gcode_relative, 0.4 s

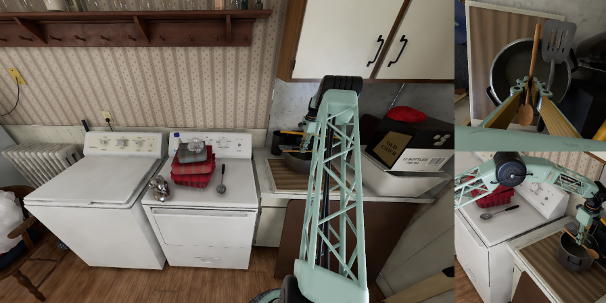R 678 -792 159, 0 0 -100, 87 -49 0, 10. Base. Camera 60 169 762, 75 -38 -53, -45 -89 0

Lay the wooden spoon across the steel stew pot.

G91 G1 X0.2 Y-0.1 Z-1.4 A0.0 B0.0 C0.0 S29.9
